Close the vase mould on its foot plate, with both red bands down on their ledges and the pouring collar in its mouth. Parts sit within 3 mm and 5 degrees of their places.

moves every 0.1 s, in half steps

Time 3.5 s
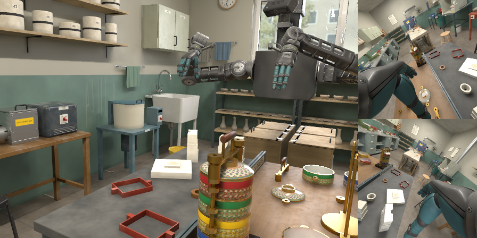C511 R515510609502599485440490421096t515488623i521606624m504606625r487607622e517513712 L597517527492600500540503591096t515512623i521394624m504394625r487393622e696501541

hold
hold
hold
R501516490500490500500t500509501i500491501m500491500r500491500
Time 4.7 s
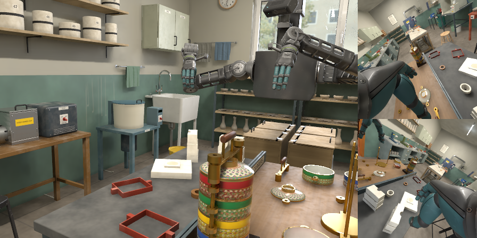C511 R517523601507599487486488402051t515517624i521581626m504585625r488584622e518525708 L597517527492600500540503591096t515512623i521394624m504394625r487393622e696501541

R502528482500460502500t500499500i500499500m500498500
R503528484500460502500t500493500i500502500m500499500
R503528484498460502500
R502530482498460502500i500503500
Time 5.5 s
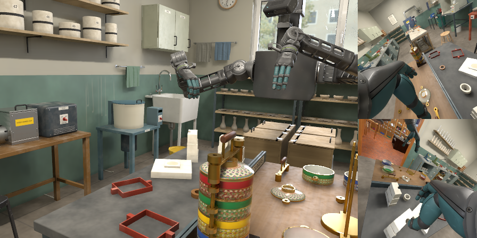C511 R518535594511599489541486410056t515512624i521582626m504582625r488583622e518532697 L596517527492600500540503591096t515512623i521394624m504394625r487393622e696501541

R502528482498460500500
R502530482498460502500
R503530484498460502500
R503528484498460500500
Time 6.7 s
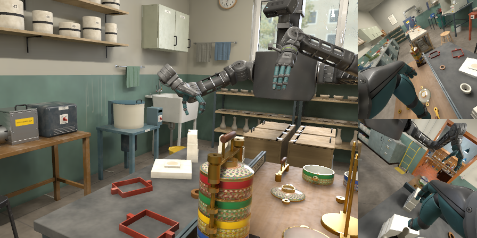C511 R520552584517598496594483472056t515512624i521582626m504582625r488583622e519536668 L596517527492600500540503591096t515512623i521394624m504394625r487393622e695502541

R503532486498462500500e495470464
R503542484498462500500e501476460
R503552484498466500500e505484459
R503554486500480500500e508496471
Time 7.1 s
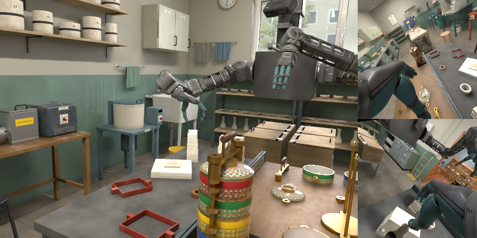C511 R521561581518598499598482496056t515512624i521582626m504582625r488583622e519531660 L596517527492600500540503591096t515512623i521394624m504394625r487393622e695502541

R501550492500492500500
R502534496
hold
hold
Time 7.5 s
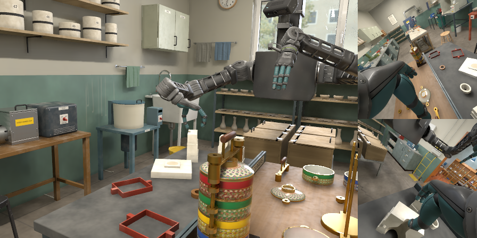C511 R521567580518598500598482498056t515512624i521582626m504582625r488583622e520532658 L597517527492600500540503591096t515512623i521394624m504394625r487393622e695502541

R498498500
hold
hold
R500516500t500506500i500495500m500495500r500495500
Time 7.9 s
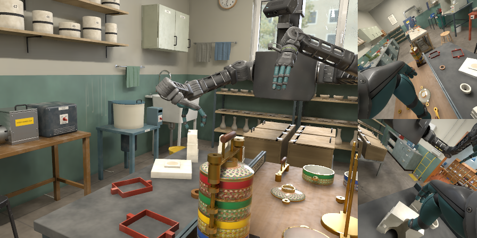C511 R521567580518598499598482497056t515512624i521582626m504582625r488583622e520532659 L596517527492600500540503591096t515512623i521394624m504394625r487393622e695502541

R500530500
R500542502i500495500m500495500r500495500
R498540502t500504500i500494500m500495500r500495500
R498536500t500504500i500494500m500495500r500495500
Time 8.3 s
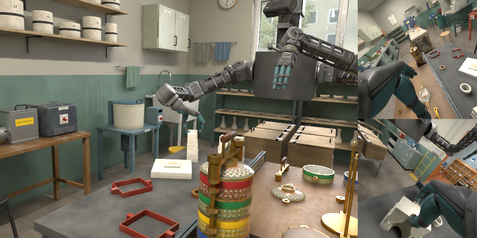C511 R520575581518598500598482497042t516518624i521575626m504576625r488576622e521534659 L596517527492600500540503591096t515512623i521394624m504394625r487393622e695502541

R500528498i500494500m500495500r500495500
R500516500t499504500i500494500m500495500r500495500
Ri500494500m500495500r500495500
Rt500504500i500494500m500495500r500495500
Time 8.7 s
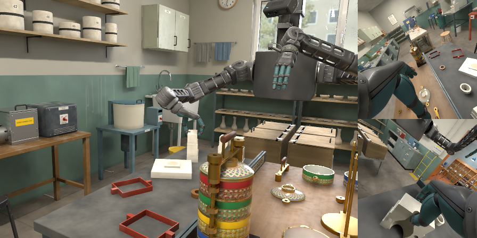C511 R521577580518598499598482497032t515522624i521569626m504569625r488570622e522536658 L597517527492600500540503591096t515512623i521394624m504394625r487393622e695502541

Rt500504500i500499499m500495500r500495500
Rt500504500m500495500r500495500
Rt500501500i500496499m500499500r500493500
Rt501515496i500487497m500496498r500497499
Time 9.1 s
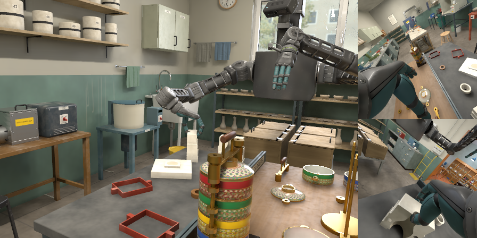C511 R521577580518598499598482497029t515523625i521567625m504567626r487565622e522536658 L597517527492600500540503591096t515512623i521394624m504394625r487393622e695502541

Rt503530489i499480494m500492496r500495498
Rt505540483i499477492m500489496r501493498
Rr501494498
Ri499475491m501489496
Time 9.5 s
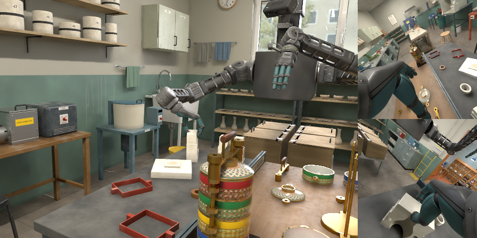C511 R520577580518598499598482497025t515526624i521566625m504566625r488565622e522535658 L597517527492600500540503591096t515512623i521394624m504394625r487393622e695502541

R500488500r500494498
R500466500
R500442498498508500500
R495424494498522500500
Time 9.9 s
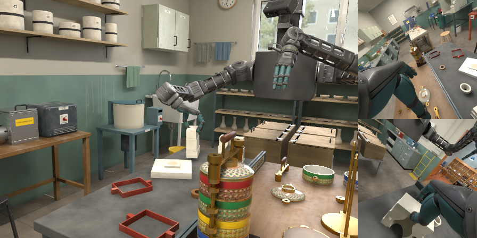C511 R521570580518598499598482494025t517526624i521566626m504565625r487563621e521534659 L597517527492600500540503591096t515512623i521394624m504394625r487393622e695502541

R491424487500532500500
R486440475500538500500
R482462459500542500500t502538483e492484505
R480476452498542500500
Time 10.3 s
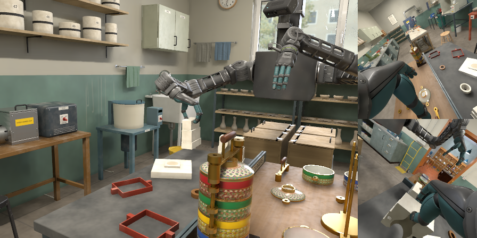C511 R518560574517598495593483468025t517526624i521566626m504565625r487563621e519531662 L597517527492600500540503591096t515512623i521394624m504394625r487393622e695502541

R480482450500542500500
R478486450498542500500
R478488450498542500500
R478492450498542500500t501538483
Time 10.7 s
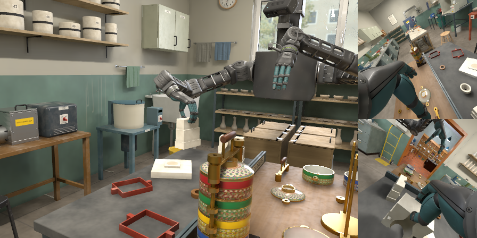C511 R514558564515598490580482442025t517526624i521566626m504565625r487563621e519531661 L597517527492600500540503591096t515512623i521394624m504394625r487393622e695502541

R477492448500542500500
R477492448500542500500
R477490448500540502500
R478492450498540502500
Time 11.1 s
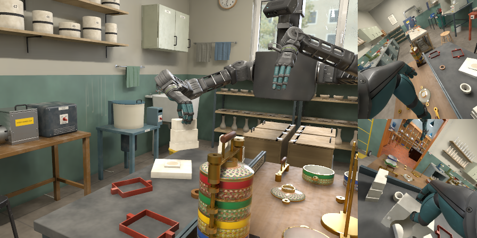C511 R509557554511599487560483422025t516526624i520566626m504565625r487563621e520530658 L597517528492600500540503591096t515512623i521394624m504394625r487393622e695502541

R478490450498542502500
R478490450498542500500
R479490448500542500500
R479492448500542500500t500538483
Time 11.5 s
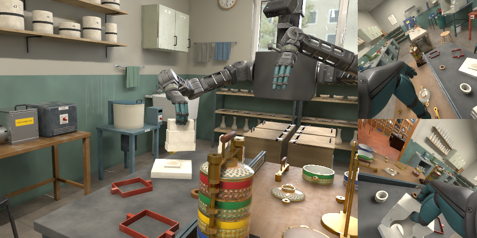C511 R505557543507598484535483408025t516526624i520566626m504565625r487563621e521530655 L597517528492600500540503591096t515512623i521394624m504394625r487393622e695502541

R479494448498542502500e502488480
R477496448498540502500
R475506444500538500500
R472520434500532500500
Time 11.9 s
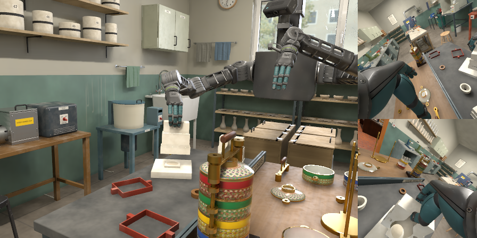C511 R500558532503599483509483402025t515525624i520565626m504565625r487564621e522528649 L597517528492600500540503591096t515512623i521394624m504394625r487393622e695502541

R477536440500520502500
R485546461498510502500
R491540485
R496520496
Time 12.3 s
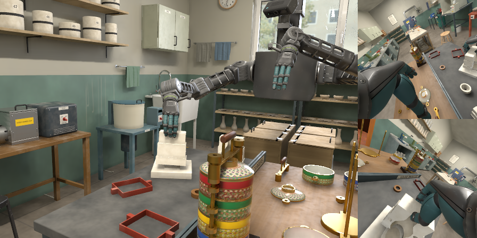C511 R497566525501598482502482402025t515525624i520565626m504565625r487564621e527528641 L597517528492600500540503591096t515512623i521394624m504394625r487393622e695502541

hold
hold
R498496500
hold
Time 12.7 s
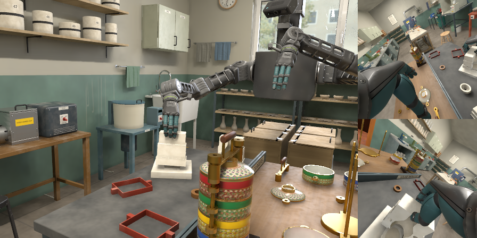C511 R497566525500598482502482402025t515525624i520565626m504565625r487564621e528528640 L597517528492600500540503591096t515512623i521394624m504394625r487393622e695502541

hold
R498496498
hold
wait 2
R498498498504498498500
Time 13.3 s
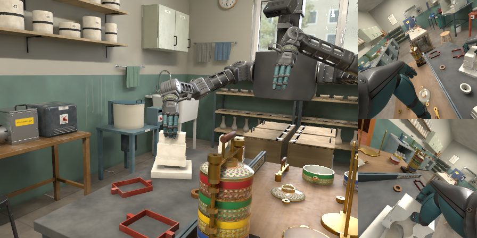C511 R497566525501598482502482402025t515525624i520565626m504565625r487564621e528528640 L597517528492600500540503591096t515512623i521394624m504394625r487393622e695502541

R500502496506496497500
R501506492506494497500
R501506492504494498500
R500506498504498498500
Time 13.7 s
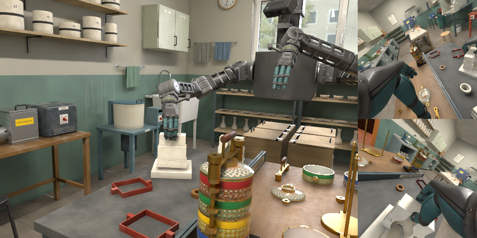C511 R497568524503599486505486401025t515525624i520565626m504565625r487564621e530526636 L597517527492600500540503591096t515512623i521394624m504394625r487393622e695502541

R500504502
R498502504500502500500
R498502504500502500500
R498502502500502500500
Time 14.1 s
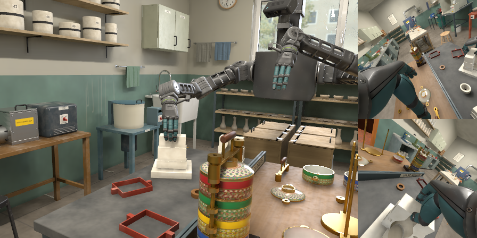C511 R497569525503599486504486401025t515525624i520565626m504565625r487564621e530527636 L597517528492600500540503591096t515512623i521394624m504394625r487393622e695502541

R500506502
R500504500
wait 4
R498500500t500530490i500482494m500493497r501496499
Rt500511497i500494498m500497499r500499500
Rt500499500i500501500m500501500r500501500
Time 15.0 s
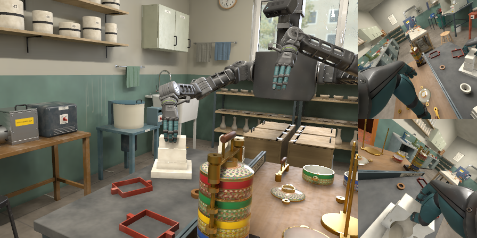C511 R497570525503599486504486401026t515525624i521565626m504565625r487564622e530528637 L597517527492600500540503591096t515512623i521394624m504394625r487393622e695502541

Rt500497500i499503500m500503500r500503500
Rt500496500i500505500m500505500r500505500
Rt500495500i500508500m500508500r500509500
Rt500497500i500506500m500506500r500507500
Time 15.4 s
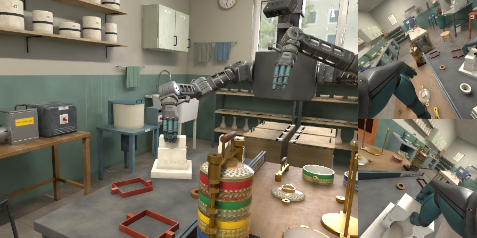C511 R497570525503599486504486401035t515520624i521571626m504570625r487570622e530528637 L596517527492600500540503591096t515512623i521394624m504394625r487393622e695502541

Rt500499500i500503500m500503500
Rt500501500
R500498500
R500494500t500501500
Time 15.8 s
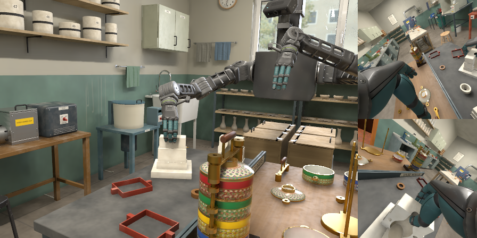C511 R497570525503599486504486401039t515520624i521574626m504573625r487574622e530528637 L596517527492600500540503591096t515512623i521394624m504394625r487393622e695502541

R500482500
R500468500i500499500
R500452500
R500442498
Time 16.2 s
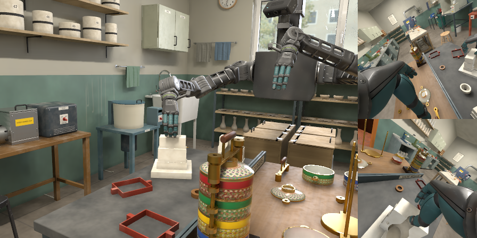C511 R497563525503599486504486401039t515520624i521573626m504573625r487574622e529526637 L596517527492600500540503591096t515512623i521394624m504394625r487393622e695502541

R500442500
R500452500
R500472500
hold
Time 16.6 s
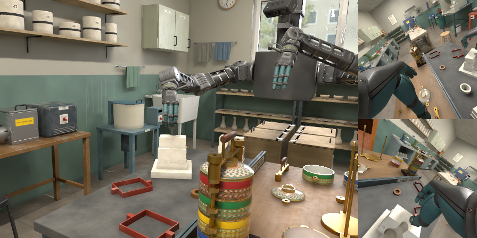C511 R497555525503599486504486401038t515520624i521573626m504573625r487574622e528522637 L596517527492600500540503591096t515512623i521394624m504394625r487393622e695502541

hold
hold
hold
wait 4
R502500500 B502500497
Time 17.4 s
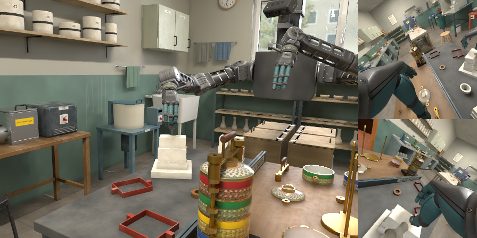C511 R497555525503599486504486401038t515520624i521573626m504573625r487574622e528522637 L596517527492600500540503591096t515512623i521394624m504394625r487393622e695502541

B509500487
B519500472
R494498499 B530500457
B540502444
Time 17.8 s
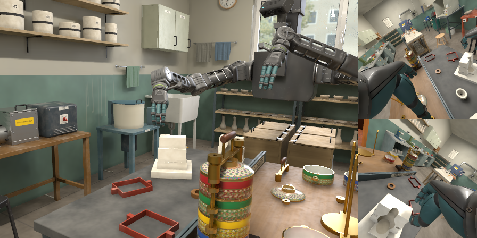C511 R482555532502599486495486401038t515520624i521573626m504573625r487574622e523522639 L581517525492600501548503588096t515512623i521394624m504394625r487393622e684502533

B548504434
B553506426
B555508422
B555512421
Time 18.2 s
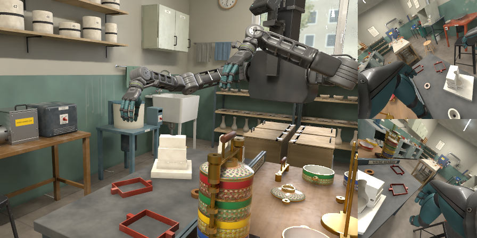C511 R450555549499599486475486404038t515520624i521573626m504573625r487574622e513522646 L545517523492600503565503576096t515512623i521394624m504394625r487393622e649502510

B553515423
B549516428
B542516436
B534515447
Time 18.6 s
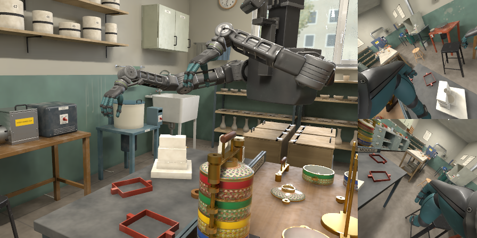C511 R426555570496599486457486411038t515520624i521573626m504573625r487574622e507522653 L515517525493600504579503562096t515512623i521394624m504394625r487393622e613502492

B525513460
B515508475
B506503489
hold
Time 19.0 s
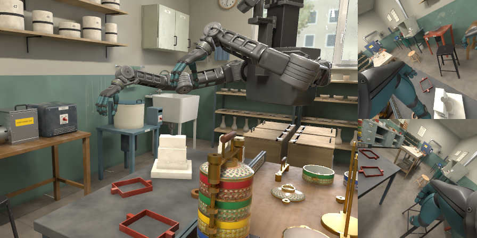C511 R421555577496599487451486414038t515520624i521573626m504573625r487574622e506522656 L507517527493600505582503557096t515512623i521394624m504394625r487393622e598502487

hold
hold
hold
hold
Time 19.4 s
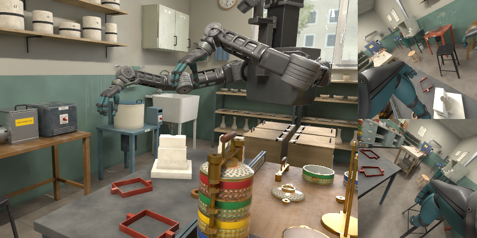C511 R421555577496599487451486414038t515520624i521573626m504573625r487574622e506522656 L507517527493600505582503557096t515512623i521394624m504394625r487393622e599502487

hold
hold
L502502502500502500500t500499500i500501500m500501500r500501500
L517512511500508500500t500489501i500512501m500512500r500512500
L532524519500516500500i500513501
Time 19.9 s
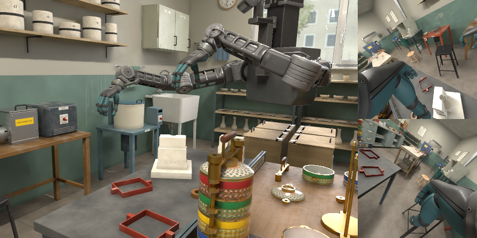C511 R421555577496599487451486414038t515520624i521573626m504573625r487574622e506522656 L509518528493600505584503554090t515506624i521402625m504400625r487400622e599502486

L538528523500528500500t500485501i500513501m500512500r500512500
L534526521500536498500t500487500i500512500m500512500r500512500
L530522518498540498500t500488500i500510500m500512500r500512500
L528520518498540498500t500491500i500505500m500503500r500507500
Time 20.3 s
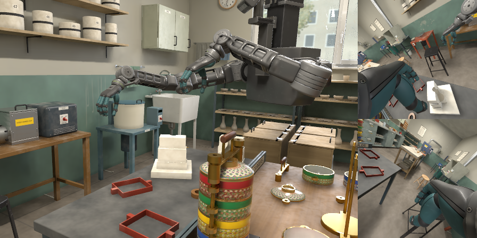C511 R421555577496599487451486414038t515520624i521573626m504573625r487574622e506522656 L516523533495600505595503532060t515491624i521416626m504415625r488415622e606507482

L526518518500540500500t500497500i500502500m500504500r500503500
L526520518500540500500t500489499i500506499m500504499r500502500
L526520518500540500500t501477497i500514499m500509499
L528520518500540498500t500502500i500499500m500501500r500501500e527510490
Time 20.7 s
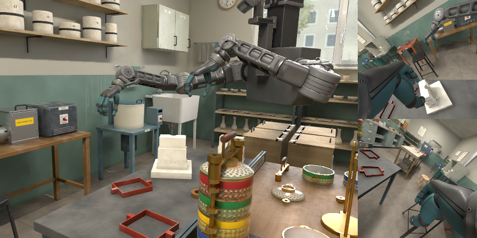C511 R421555577496599487451486414038t515520624i521573626m504573625r487574622e506522656 L521527537497600506600503504037t516475623i521425625m504421625r488417622e612511480

L527520516500540498500e527506490
L527520516498542498500i500492500
L528522518498542500500
L526520518500540500500
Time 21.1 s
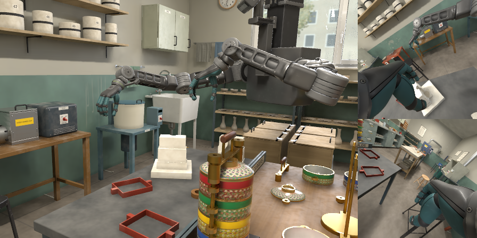C511 R421555577496599487451486414038t515520624i521573626m504573625r487574622e506522656 L527531540499600505597503475055t515488624i521418625m504418625r488417622e617513478

L526520518500540500500
L526518518500540500500
L528520518498540500500
L528520518498540500500
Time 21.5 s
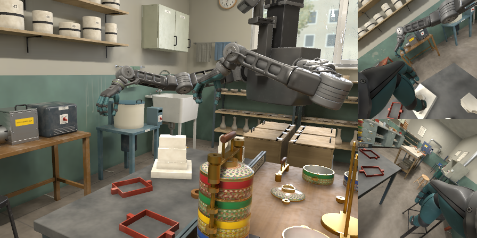C511 R421555577496599487451486414038t515520624i521573626m504573625r487574622e506522656 L532535544500600505586502449056t515489624i521418625m504418625r488417622e620516477

L528522518498540498500
L527520516500540498500
L525520516500540500500
L528520518498540500500
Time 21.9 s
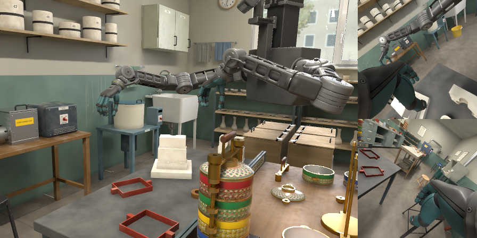C511 R421555577496599487451486414038t515520624i521573626m504573625r487574622e506522656 L538539547501600504569502428056t515489624i521418625m504418625r488417622e621519477

L528520520498540500500
L528520520498540500500
L526520518500540500500
L527520516500540500500
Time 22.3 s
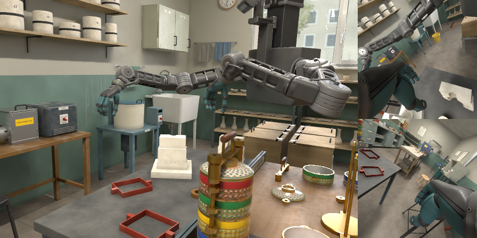C511 R421555577496599487451486414038t515520624i521573626m504573625r487574622e506522656 L544543551502600503546501411056t515489624i521418625m504418625r488417622e621522478

L528520518500540500500e492508505
L528520518498540500500
L526520518498540500500
L526520518500540500500
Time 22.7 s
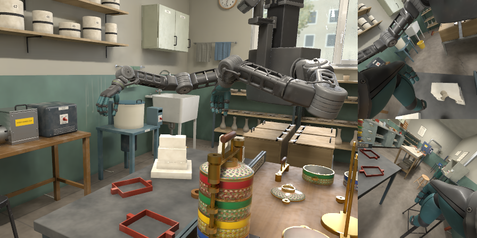C511 R421555577496599487451486414038t515520624i521573626m504573625r487574622e506522656 L549547554502600501519501402056t515489624i521418625m504418625r488417622e619524479

L528520518500540502500
L528522518500540502500
L527522516498540500500
L525524516498540500500
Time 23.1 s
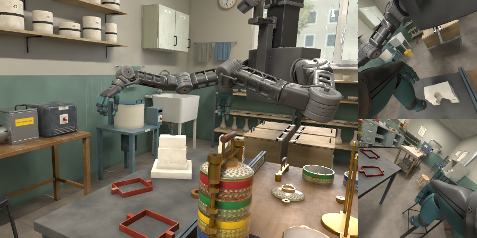C511 R421555577496599487451486414038t515520624i521573626m504573625r487574622e506522656 L555552558501600501491501400056t515489624i521418625m504418625r488417622e616527481

L526524518500540500500
L526528518500540500500
L530538520500538500500
L532550521500532502500e497516508
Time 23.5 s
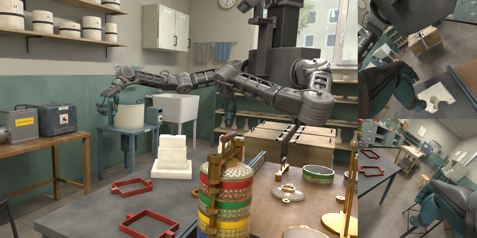C511 R421555577496599487451486414038t515520624i521573626m504573625r487574622e506522656 L560558561501600501465501406056t515489624i521418625m504418625r488417622e613530484

L528556518500520502500
L517550511
L508530505
hold
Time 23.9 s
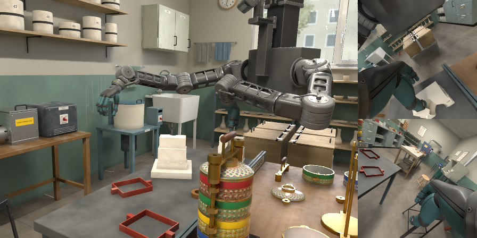C511 R421555577496599487451486414038t515520624i521573626m504573625r487574622e506522656 L563567564500600501459500409056t515489624i521418625m504418625r488417622e614533485

hold
hold
L498516496t500494500i500505500m500505500r500505500
L498532496
L499542494i500505500m500505500r500505500
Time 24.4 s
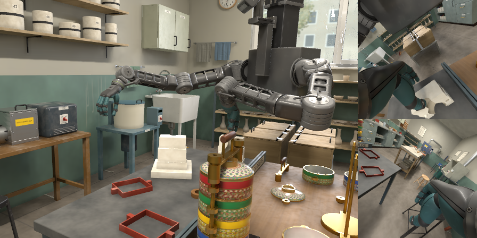C511 R421555577496599487451486414038t515520624i521573626m504573625r487574622e506522656 L563569563500600501459500409048t515485624i521421625m504421625r488421622e615534485

L500540496t500496500i500505500m500505500r500505500
L499536494t500496500m500505500r500505500
L500528496i500504500m500505500r500505500
L500514498t500496500i500504500m500505500r500505500
